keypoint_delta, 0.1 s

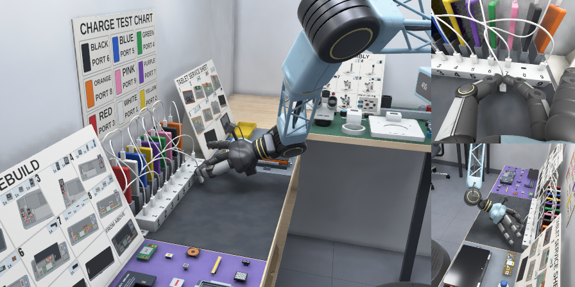R -35 520 1137, -88 43 19, 21 -1 98, 0, tips 0 -13 175, 30 122 159, 0 9 176, -30 125 157. Base. Camera 574, 0 36 93, 100 -1 0

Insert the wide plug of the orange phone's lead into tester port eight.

R500500500498500489502500511t500491501i500504497m500510503r500500500 B500500500
